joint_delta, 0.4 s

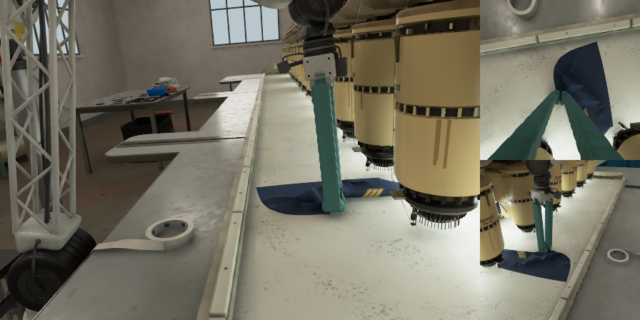R joints -8 7 109 -4 61 24, 701 62 29, 8 -5 -100, 26 97 -3, 2. Torso joints 111. Camera 575 -648 352, -10 95 -30, 99 8 -8

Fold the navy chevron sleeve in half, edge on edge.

R460468506430505414503
